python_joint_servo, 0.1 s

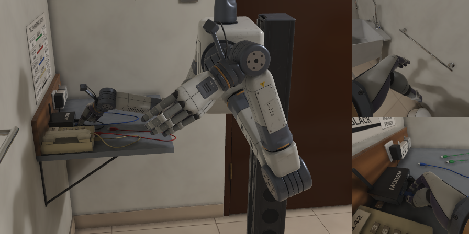R joints 15 18 -13 95 -24 -78 113, 621 -351 808, 65 4 -76, 6 -100 0, 1, tips 13 36 124, 16 59 125, 7 45 62, -10 43 56, -22 41 51. L joints -30 40 105 137 87 -101 75, 239 502 1168, 72 -39 -57, -43 -90 8, 96, tips 15 12 123, 21 -106 124, 4 -106 125, -13 -107 122, -28 -104 102. Torso joints 685. Base. Camera 201 1430 1499, 0 -94 -35, -100 0 -2
right.servo_j([0.264, 0.313, -0.225, 1.662, -0.413, -1.356, 1.979])
right.gripper.move(0.001)
right.move_thumb(0.013, 0.036, 0.124)
right.move_index(0.016, 0.059, 0.125)
right.move_middle(0.007, 0.045, 0.062)
right.move_ring(-0.010, 0.043, 0.056)
right.move_little(-0.022, 0.041, 0.051)
left.servo_j([-0.519, 0.704, 1.824, 2.396, 1.526, -1.759, 1.304])
left.gripper.move(0.096)
left.move_thumb(0.015, 0.012, 0.123)
left.move_index(0.021, -0.106, 0.124)
left.move_middle(0.004, -0.106, 0.125)
left.move_ring(-0.013, -0.107, 0.122)
left.move_little(-0.028, -0.104, 0.102)
torso.move(0.685)
base.move(0.000, 0.000, 0.000)

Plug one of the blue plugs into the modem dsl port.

right.servo_j([0.292, 0.299, -0.234, 1.622, -0.422, -1.345, 1.985])
right.gripper.move(0.000)
right.move_thumb(0.019, 0.058, 0.115)
right.move_index(0.021, 0.035, 0.114)
right.move_ring(-0.010, 0.044, 0.056)
left.servo_j([-0.520, 0.707, 1.817, 2.397, 1.521, -1.755, 1.306])
